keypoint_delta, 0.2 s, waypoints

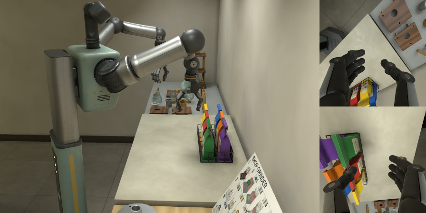R 142 560 1613, -4 100 1, -100 -4 8, 77, tips 0 -48 145, 23 47 147, 0 47 147, -23 47 147. L 1 546 2151, 0 100 0, 75 0 67, 38, tips 0 29 145, 23 -27 146, 0 -27 147, -23 -27 147. Base. Camera 821, 0 32 95, 100 1 0

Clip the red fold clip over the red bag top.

R454500469512496497503502498t500498500i500501500m500501500r500501500 L501500501501501501495500496t500500500i500500500m500500500r500500500 B500500500
